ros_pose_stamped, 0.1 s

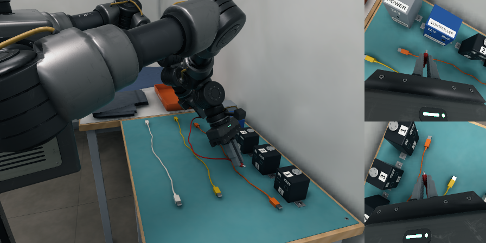R 559 -123 78, 22 -47 -86, -90 -43 0, 11. L 635 192 89, 57 1 -82, 1 -100 0, 10. Base. Camera 97 -634 522, 43 79 -43, 88 -48 0
right_pose: {position: {x: 0.5589, y: -0.1227, z: 0.0782}, orientation: {x: 0.814, y: -0.516, z: 0.225, w: 0.145}}
right_gripper: {position: 0.0105}
left_pose: {position: {x: 0.6345, y: 0.1923, z: 0.0892}, orientation: {x: -0.954, y: -0.006, z: -0.301, w: 0.002}}
left_gripper: {position: 0.0103}
base: {forward: 0.0000, left: 0.0000, turn_left: 0.000}

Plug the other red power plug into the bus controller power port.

right_pose: {position: {x: 0.5668, y: -0.0955, z: 0.0870}, orientation: {x: 0.857, y: -0.440, z: 0.237, w: 0.121}}
right_gripper: {position: 0.0001}
left_pose: {position: {x: 0.6419, y: 0.2151, z: 0.0935}, orientation: {x: -0.953, y: 0.010, z: -0.301, w: -0.004}}
left_gripper: {position: 0.0005}
base: {forward: 0.0001, left: 0.0000, turn_left: 0.000}
